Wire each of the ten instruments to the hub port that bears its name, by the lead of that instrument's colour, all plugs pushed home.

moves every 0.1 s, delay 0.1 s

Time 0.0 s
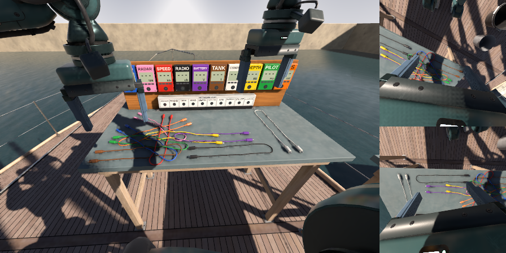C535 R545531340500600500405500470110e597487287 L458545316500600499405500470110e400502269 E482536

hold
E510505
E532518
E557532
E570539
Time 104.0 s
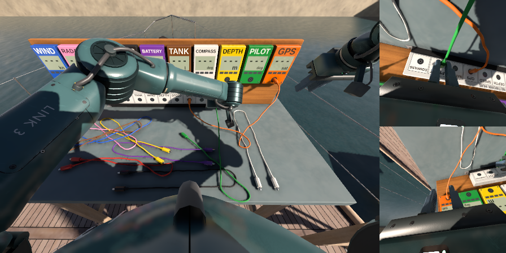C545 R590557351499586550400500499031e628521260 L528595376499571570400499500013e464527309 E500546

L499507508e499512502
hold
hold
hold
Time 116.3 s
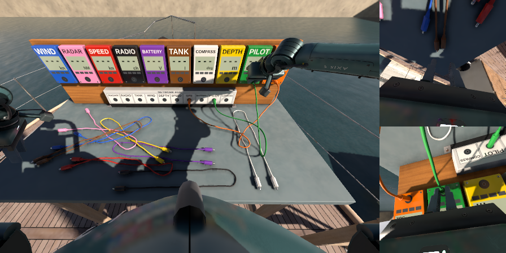C545 R565569389501571570400500501013e608518292 L366591309466593485542500409031e364535245 E500546

hold
hold
L500504501498498504519
L501507500495496509500
R499499509 L501514498491493516500e506489528
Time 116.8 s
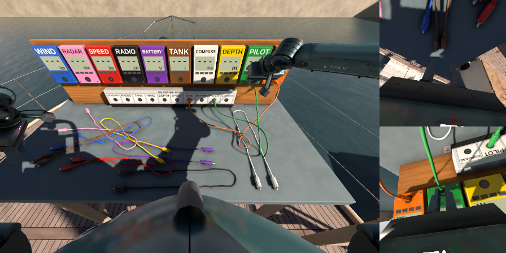C545 R565569389501571570400500501013e608518292 L366592309461590481544500410041e365534248 E500546

L501519497489491520500
L501521497489492519500
L501521497491494515500
L500515499495497509500
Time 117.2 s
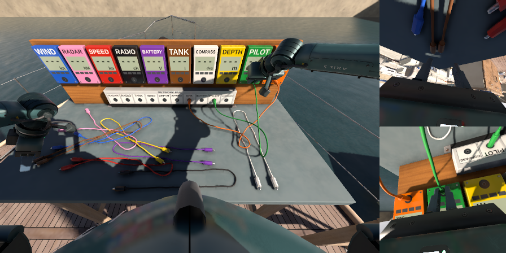C545 R565569389501571570400500501013e608518292 L367600307443574464554500416050e369531264 E500546

L500511501498499504500
L500509501
L500508501
L500506501499500499500
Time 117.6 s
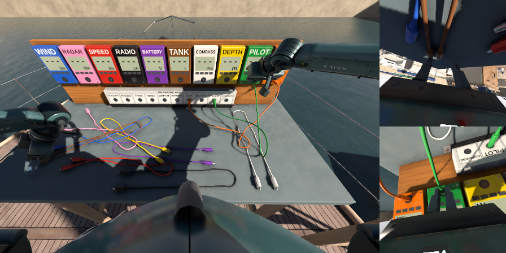C545 R565569389501571570400500501013e607518292 L366603307440571462555502416050e370532267 E500546

hold
L498506504
L496506507
L495506509
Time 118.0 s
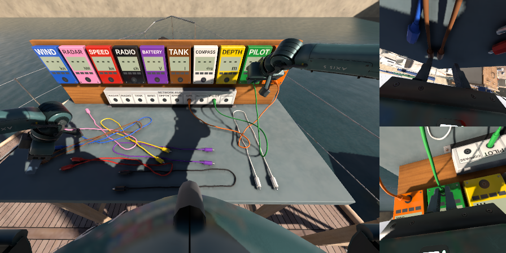C545 R565569389501571570400500501013e607519292 L366603308440570462555502416050e370532268 E500546

L495506508
L496506505
hold
L499501501
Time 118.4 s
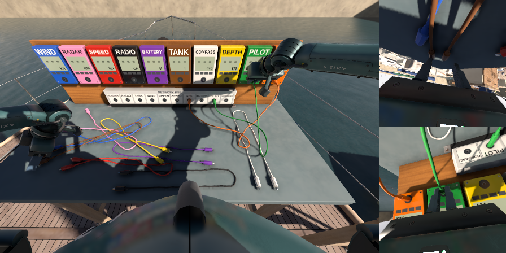C545 R565569389501571570400500501013e607519292 L365603310440570462555502416050e371532269 E500546

L500495501499500497481
L501492501501500495500
L503491503504500493500
L505488505508500487500
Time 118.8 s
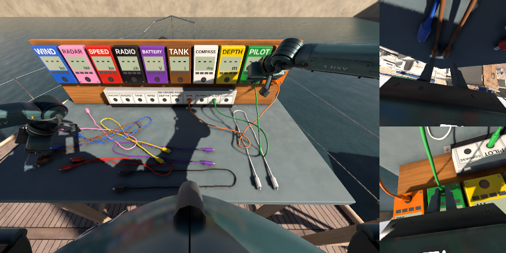C545 R565569389501571570400500501013e608518292 L365600310444575464555500416031e370531266 E500546

L507484505510500483500
L508483505511501482500
L507485505510501485500
L504490504507500489500
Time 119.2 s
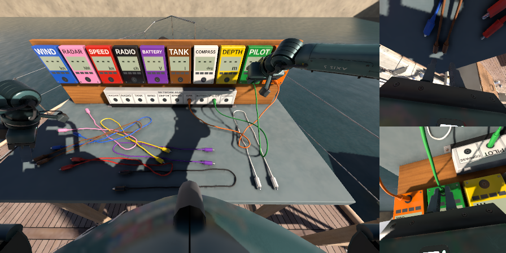C545 R565569389501571570400500501013e608518292 L368593312463590476554500416031e366532254 E500546

L502495504504500493500
L501499503
hold
hold
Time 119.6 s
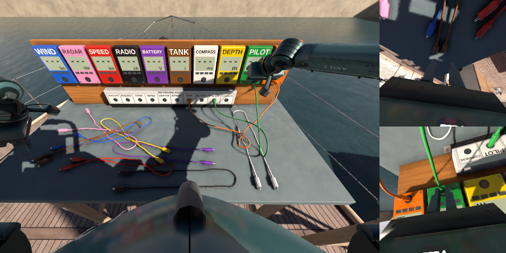C545 R565569389501571570400500501013e608518292 L369592312469593480554500416031e365532252 E500546

L500501501
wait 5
L499502503
hold
hold
hold
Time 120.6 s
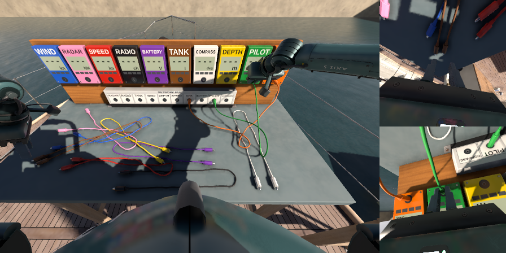C545 R565569389501571570400500501013e608518292 L369592312469593480554500416031e365532252 E500546

L502511501496500506500
L504521500492500512500
L505528499489500516500e511494536
L504528500489499517500
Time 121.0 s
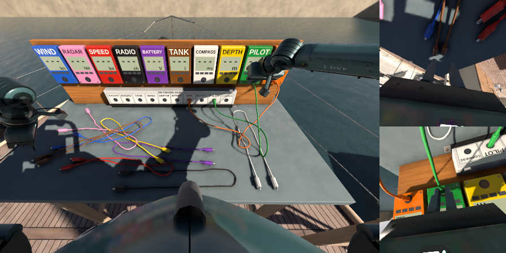C545 R565569389501571570400500501013e608518292 L370597312459587473554500416031e368531260 E500546

L502524501490500515500
R499499508 L501519501492500511500
R499499505 L501513501495500507500
R499499502502500500518 L500512501497500504470
